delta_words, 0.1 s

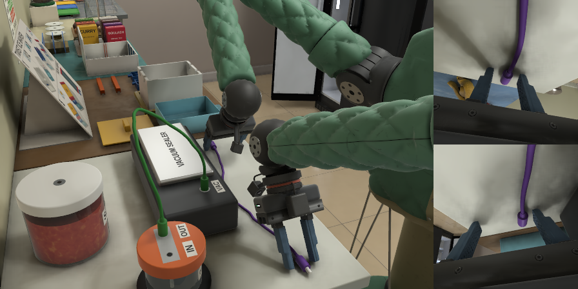R 13 523 971, -19 82 53, -94 0 -34, 84. L 144 523 542, 21 82 -53, 93 0 37, 39. Camera 539, 0 48 88, 100 1 0

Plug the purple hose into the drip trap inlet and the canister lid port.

R down 2 tipaway 0 close 40 L right 1 down 1 cw 1 close 39
